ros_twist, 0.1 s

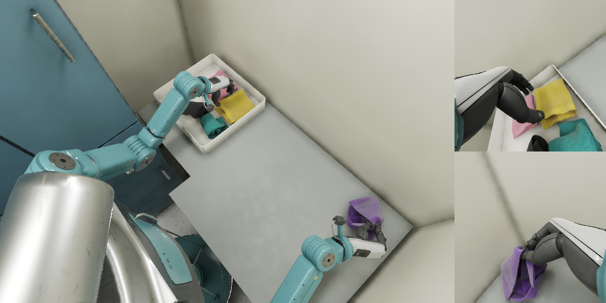R 626 -329 940, 84 17 -52, 23 -97 5, 0, tips 16 37 125, 22 49 125, 7 48 126. L 603 332 939, 13 2 -99, -98 -12 -14, 52, tips 15 -13 124, 21 -80 125, 4 -80 125. Base. Camera 258 -181 1744, 23 37 -90, 76 -64 -7

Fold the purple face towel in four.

right_twist: {linear: {x: -0.007, y: 0.035, z: 0.050}, angular: {x: -0.02, y: 0.12, z: 0.11}}
right_gripper: {position: 0.000}
right_thumb: {thumb_x: 0.000, thumb_y: 0.000, thumb_z: 0.000}
right_index: {index_x: 0.000, index_y: 0.000, index_z: 0.000}
right_middle: {middle_x: 0.000, middle_y: 0.000, middle_z: 0.000}
left_twist: {linear: {x: 0.000, y: 0.000, z: 0.000}, angular: {x: 0.00, y: 0.00, z: 0.00}}
left_gripper: {position: 0.052}
left_thumb: {thumb_x: 0.000, thumb_y: 0.000, thumb_z: 0.000}
left_index: {index_x: 0.000, index_y: 0.000, index_z: 0.000}
left_middle: {middle_x: 0.000, middle_y: 0.000, middle_z: 0.000}
cmd_vel: {linear: {x: 0.000, y: 0.000}, angular: {z: 0.00}}
